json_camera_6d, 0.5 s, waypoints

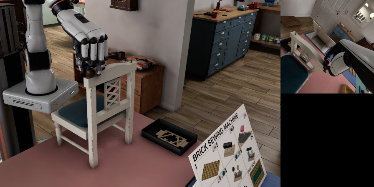R -162 -79 870, -5 90 43, 91 22 -35, 13, tips 15 42 177, 28 89 179, 9 63 106, -14 58 94, -30 57 84. Base. Camera 1460, 5 -90 -44
{"arm": {"position": [-0.162, -0.079, 0.870], "rotation": [0.408, -0.370, 0.834, 0.911, 0.217, -0.350], "gripper": 0.013, "thumb": [0.015, 0.042, 0.177], "index": [0.028, 0.089, 0.179], "middle": [0.009, 0.063, 0.106], "ring": [-0.014, 0.058, 0.094], "little": [-0.030, 0.057, 0.084]}, "base": [0.000, 0.000, 0.000]}

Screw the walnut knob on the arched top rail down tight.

{"arm": {"position": [-0.163, -0.079, 0.870], "rotation": [0.412, -0.369, 0.833, 0.910, 0.211, -0.357], "gripper": 0.006, "thumb": [-0.001, 0.048, 0.177], "index": [0.042, 0.084, 0.179], "middle": [0.009, 0.063, 0.106], "ring": [-0.014, 0.058, 0.094], "little": [-0.031, 0.057, 0.084]}, "base": [0.000, 0.000, 0.000]}
